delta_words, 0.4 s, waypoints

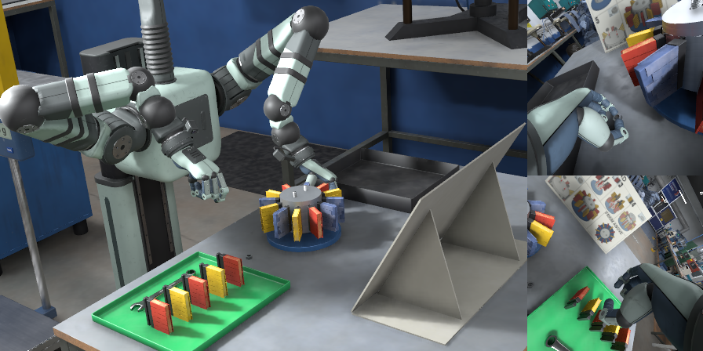R -163 602 1398, 2 100 0, 77 -2 -64, 13, tips 14 21 90, 14 58 91, 5 36 62, -8 34 55. L 70 776 1715, -10 93 -34, -97 -2 24, 3, tips 15 -28 90, 15 -50 91, 5 -37 53, -8 -27 57. Base. Camera 784, -3 37 93, 100 9 0

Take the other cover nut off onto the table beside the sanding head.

R left 1 down 1 near 1 open 1t500500500i499500500m500500500r500499500 L right 13 down 12 away 7 tipaway 0 close 3t500496498i501505498m500500501r500500500
